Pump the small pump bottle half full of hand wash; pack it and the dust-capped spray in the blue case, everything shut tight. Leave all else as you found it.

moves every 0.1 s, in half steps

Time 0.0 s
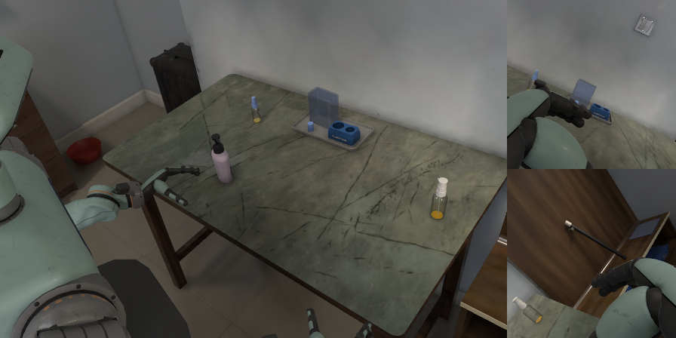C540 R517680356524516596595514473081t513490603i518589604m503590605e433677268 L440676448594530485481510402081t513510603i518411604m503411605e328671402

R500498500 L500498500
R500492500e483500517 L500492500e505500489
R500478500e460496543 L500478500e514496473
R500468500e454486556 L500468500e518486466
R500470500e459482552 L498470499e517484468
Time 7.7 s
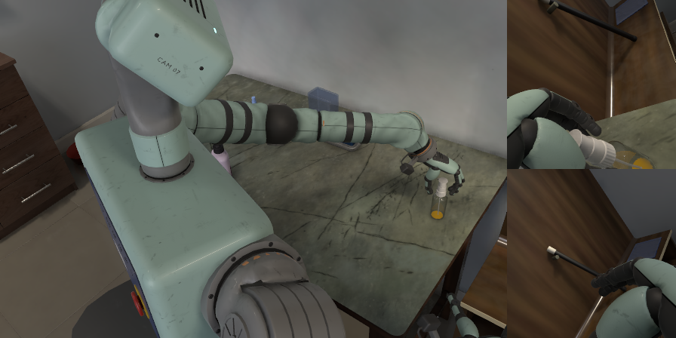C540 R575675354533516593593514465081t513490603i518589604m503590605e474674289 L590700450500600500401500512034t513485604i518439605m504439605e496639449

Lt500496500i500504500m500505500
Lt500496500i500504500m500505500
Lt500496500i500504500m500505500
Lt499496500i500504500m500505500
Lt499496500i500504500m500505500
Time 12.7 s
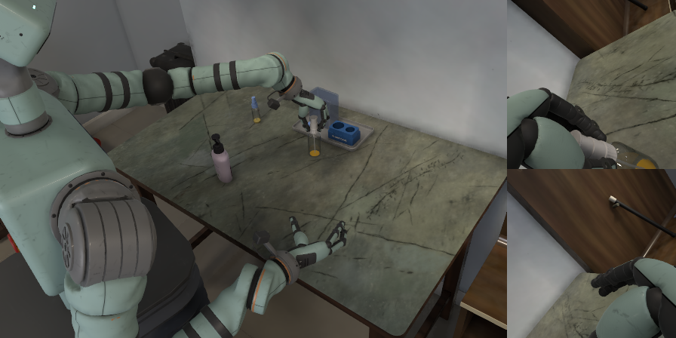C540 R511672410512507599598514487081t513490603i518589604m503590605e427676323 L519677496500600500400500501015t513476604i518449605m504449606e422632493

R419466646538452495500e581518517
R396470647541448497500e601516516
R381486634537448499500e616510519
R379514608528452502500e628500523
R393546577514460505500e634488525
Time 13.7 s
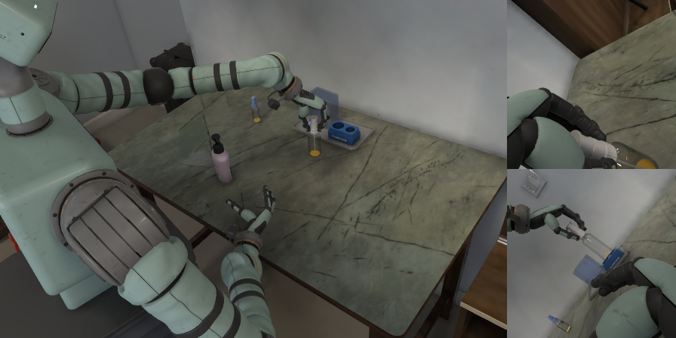C540 R473692451458482589589510544081t513490603i518589604m503590605e482671336 L519677496500600500400500501015t513476604i518449605m504449606e422632493

R549564471480510486500e550470513
R536538479486508488500e530480509
R515514489
R501500498
R497498501
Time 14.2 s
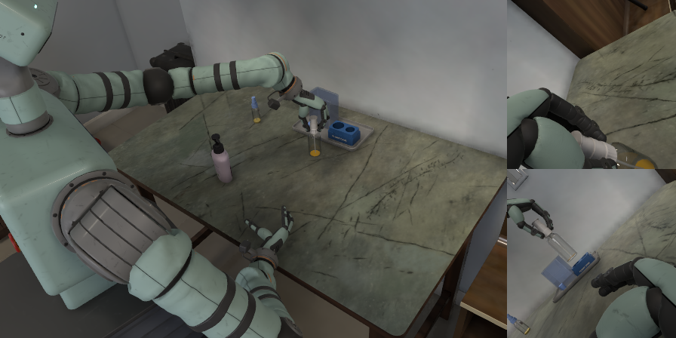C540 R483705446463498593593507537081t513490603i518589604m503590605e490667338 L519677496500600500400500501015t513477605i518449605m503449605e422632493

hold
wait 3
R496494499
hold
hold
R498496499 L490498493500512500500
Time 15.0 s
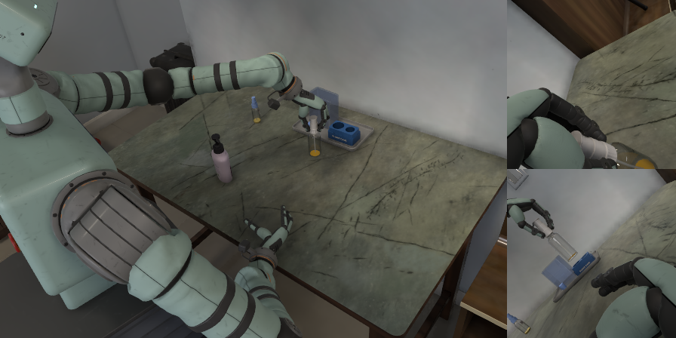C540 R482705446463498593593507537081t513490603i518589604m503590605e489667338 L519677496500600500400500501015t513477605i518449605m503449605e422632493

L483498486500526500500
L476500478500538500500
L469502471500550500500
L465502466500558500500t500486496i499508497m501507497
L463502465500562500500t500484495i499509496
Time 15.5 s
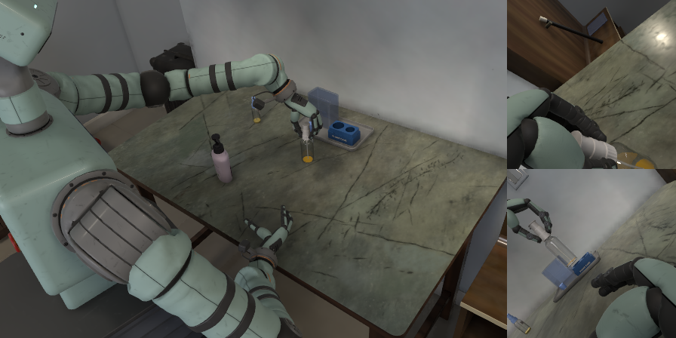C540 R482705446463498593593507537081t513490603i518589604m503590605e489667338 L513678491500600500406500534015t513477605i518449605m503449605e419634495

L463502465499566502500t500482494i499510496m501508496
L463504465499566502500t501481494
L463504462499566502500
L463504462500566500500
L462504464500564500500
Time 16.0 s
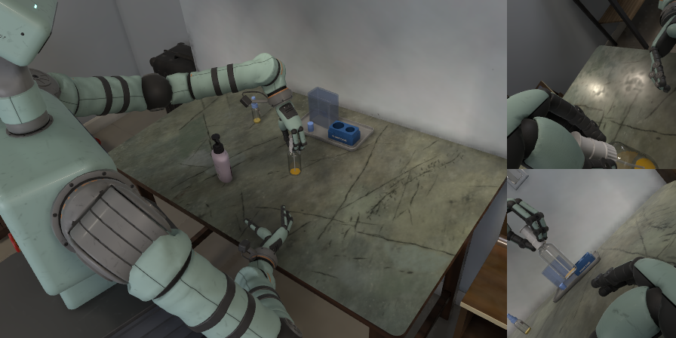C540 R482705446463498593593507537081t513490603i518589604m503590605e489667338 L503680480501600500448500586014t513477605i518450605m504450605e421636492

L462504464499564502500
L462506464499566502500
L463506462501566503500
L463506462501566503500
L462506464500566500500
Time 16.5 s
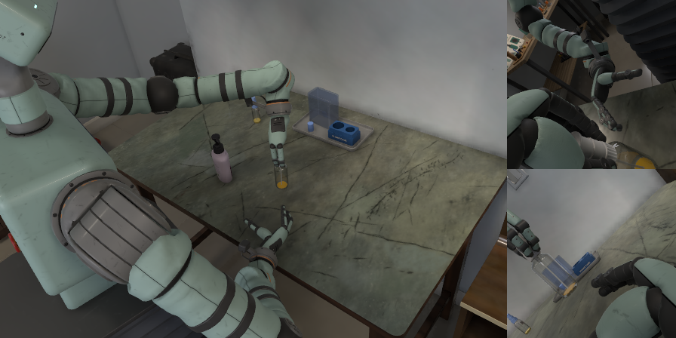C540 R482705446463498593593507537081t513490603i518589604m503590605e489667338 L493682470500600500508500600014t513477605i518450605m504450605e426635488

L462506464500564500500
L462508464502564501500
L462508464502566501500
L463508465501564503500
L468508468501558503500
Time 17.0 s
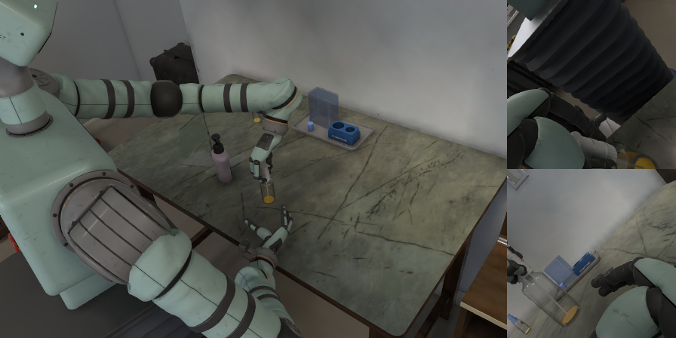C540 R482705446463498593593507537081t513490603i518589604m503590605e489667338 L484685462501600500560500580014t513477605i518450605m504450605e429636483

L472506473500548500500
L478504480500534500500
L483502486500524500500
L490498493500512500500
hold
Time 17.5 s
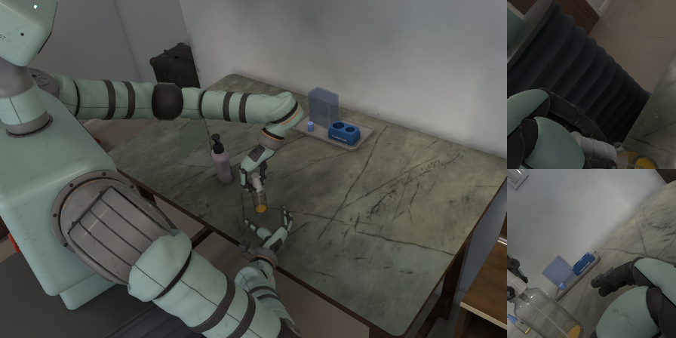C540 R482705446463498593593507537081t513490603i518589604m503590605e489667338 L478687456500600500584500554014t513477605i518450605m504450605e430636482

hold
hold
hold
hold
hold
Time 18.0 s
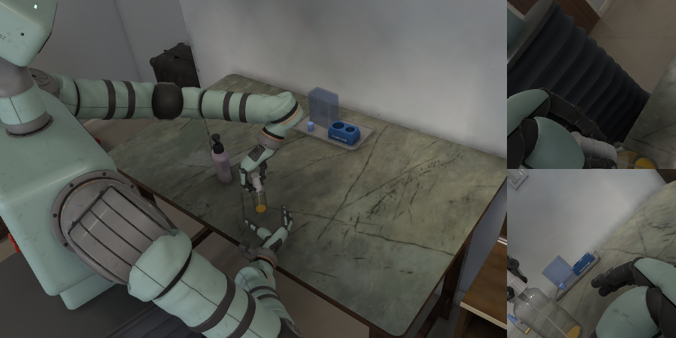C540 R482705446463498593593507537081t513490603i518589604m503590605e489667338 L478687456500600500584500554014t513477605i518450605m504450605e430636482

hold
R490496522
R482496544
R478498553 L496498502
R477498557
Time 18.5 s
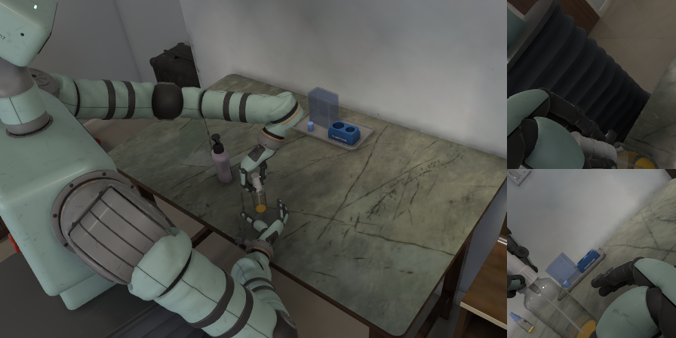C540 R480705452463497593593507537081t513490603i518589604m503590605e487669344 L478687456500600500584500554014t513477605i518450605m504450605e430636482

R477496557498500499500
R478496556 L497496498
R481496548
R484496537 Lt503481494
R490496522
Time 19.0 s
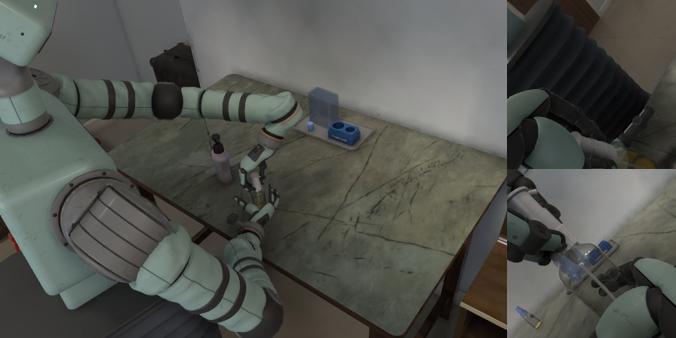C540 R474705468463498593593507537081t513490603i518589604m503590605e482671357 L478687456500600500584500554014t513477605i518450605m504450605e430636482

hold
Lt501484495i499508497
Lt500487496i500506498m500506497
hold
hold
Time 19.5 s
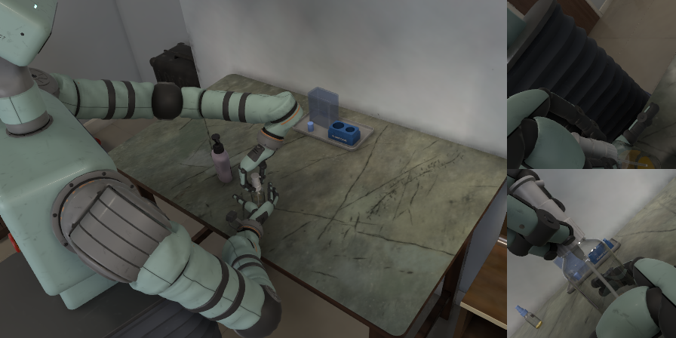C540 R474704469463498593593507537081t513490603i518589604m503590605e481671357 L478687456500600500584500554015t514477604i518449605m504450605e430636482

Rt502508501i500496501m500487500
Rt504521501i500487503m500475500
Rt504521500i501474504m499480502
Rt503517499i502474502m500476496
Rt501506500i501474499m501477493
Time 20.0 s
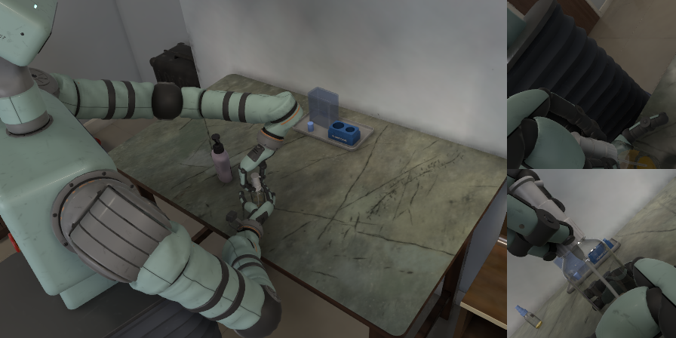C540 R474705469463498593593507537043t516510604i519567608m503566606e481671357 L478687456500600500584500554015t514477604i518449605m504450605e430636482

Rt500501500i499475495m501478491
Rt499498500i498476492m501480488
Rt499497500i498482492m500482486
Ri498488493m501484485
Rt499499501i499493494m501487484
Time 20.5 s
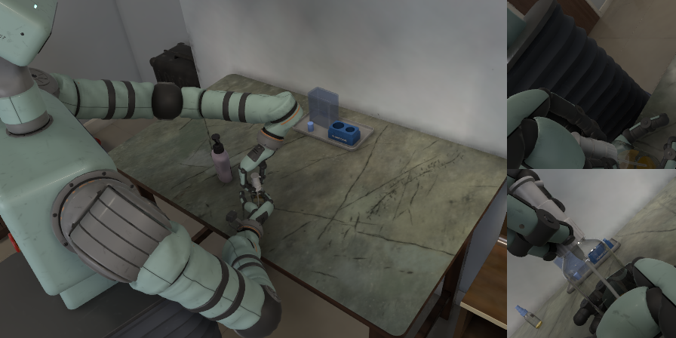C540 R474705469463498593593507537013t516510604i517536600m504535590e481671357 L478687456500600500584500554015t514477604i518449605m504450605e430636482

Ri499494493m500490483
Rt498502500i499495493m500494486
Rt498503500i499498495m500502493
Rt497501500i499498494m500501492
Rt497499500i500497494m500502492
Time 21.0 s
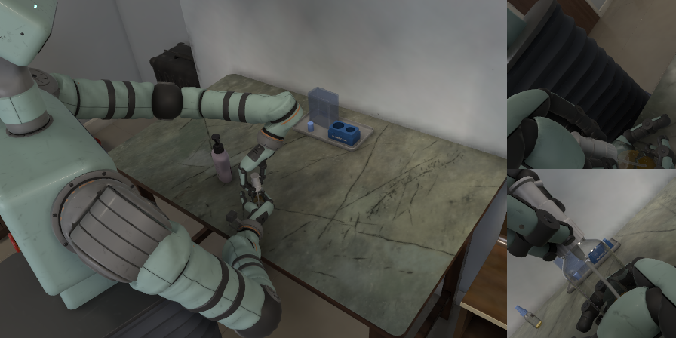C540 R474704469463498593593507537004t514511605i516528590m505526569e481671357 L478687456500600500584500554015t514477604i518449605m504450605e430636482

Rt497496500m500501490
Rt497496499m500501489
Rt497498499m500501490
Rt496502498m500501490 Lt499487496
Rm500502491
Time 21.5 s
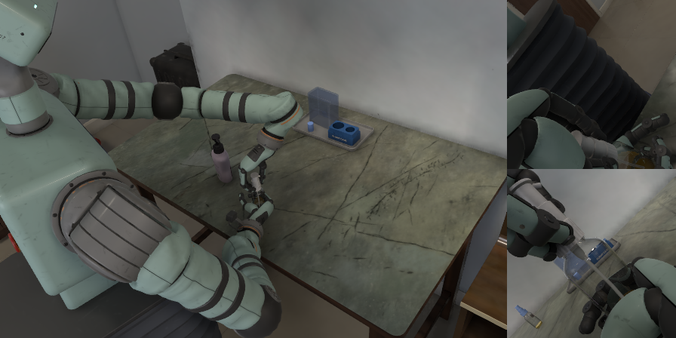C540 R474704469463498593593507537005t509508604i516526585m504525562e481671357 L478687456500600500584500554015t514477604i518449605m504450605e430636482

hold
Lt498486496
Lt498484495i499508497m500507497
Lt498482495i499510497
Lt498482494i499510496m500508496
Ri500500495
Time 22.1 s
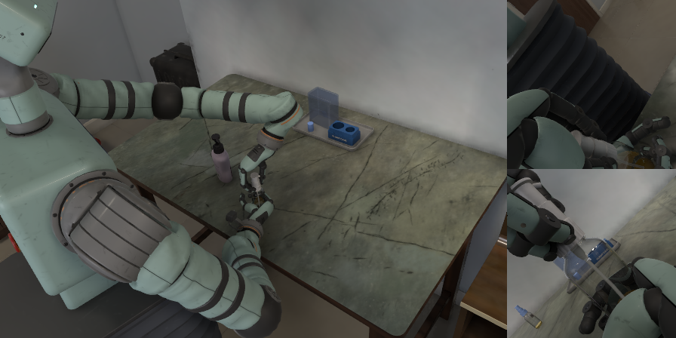C540 R474705469463498593593507537003t507510603i516526585m504524562e481671357 L478687456500600500584500554014t514476604i518449605m504450605e430636482

Ri500500494
hold
Ri500500497
Ri500500498
Ri500500497
Ri500500497
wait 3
Ri500500493
Ri500500492
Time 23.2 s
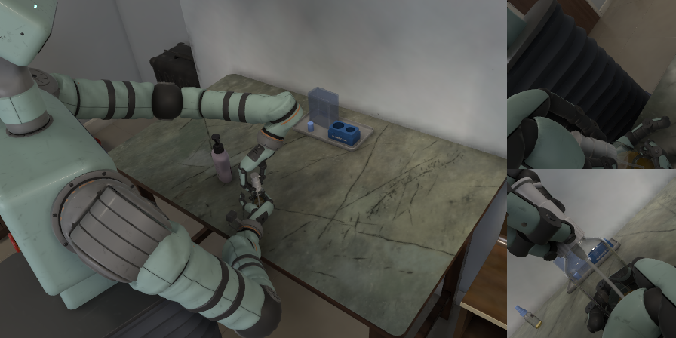C540 R474704469463498593593507537003t507510603i516525574m504524562e481671357 L478687456500600500584500554014t514476604i518449605m503450605e430636482

Ri500500491
Ri500501492
Ri500501492
Ri500502493
Ri500503494
hold
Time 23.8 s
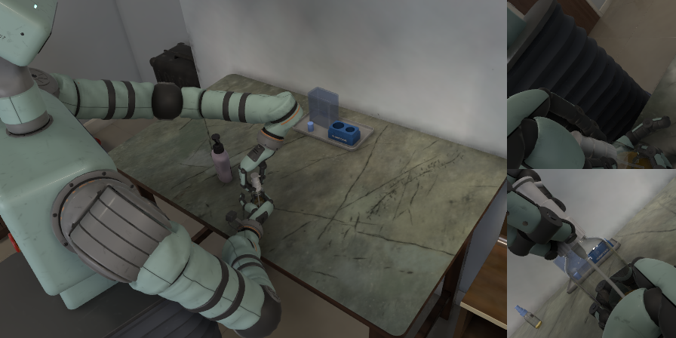C540 R474704469463498593593507537003t507510603i516526564m504525561e481671357 L478687456500600500584500554014t514476604i518449605m503450605e430636482

Ri501504495 Lt497482494
hold
hold
Rt498501500i501503494 L497496501500502500500t499491498i500505499m500504499
Rt496501499 Lt501500500i500500501m500501500
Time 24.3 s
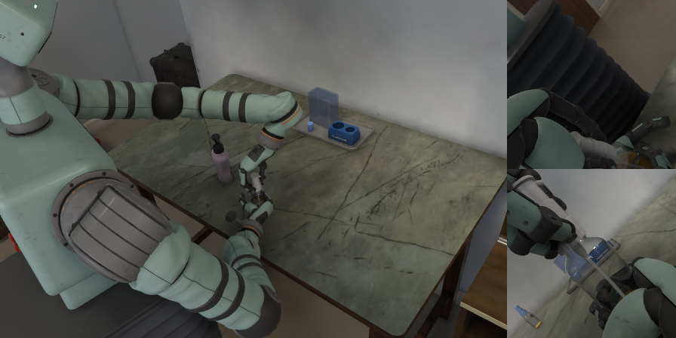C540 R474705469463499593593507537004t507510603i516528565m504525561e481671357 L478687456500600500584500554014t513476604i518450605m503450605e430636482

Rt494502498 Lt501501500i500499500m500499500
L498498499t500501500i500498500m500498500
Lt500501499i500498499m500497499
Rt497501499 L498496499500498500500t500502500i500497500m500497500
Rt496501498 Lt500507500i500491500m500490500
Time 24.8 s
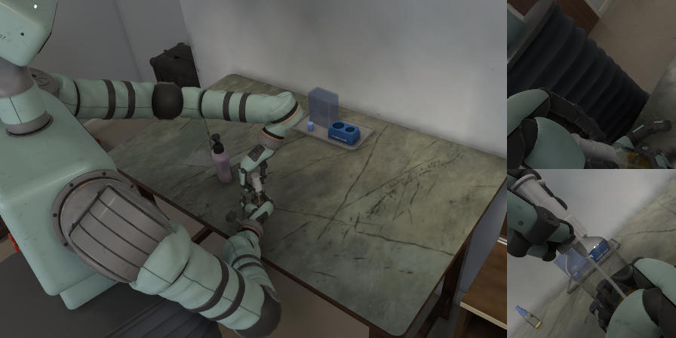C540 R474705469463498593593507537002t501512601i517528564m505525561e481671357 L478687456500600500584500554020t513479604i518447605m503447605e430636482

Rt494502497 L498498499500500500500t499507500
Rt494502497 Lt499504500i500493500
Rt496501498 Lt499500500
Lt500494500i500502500m501503500
L498496499502498501500t500493500i500504500m501505500
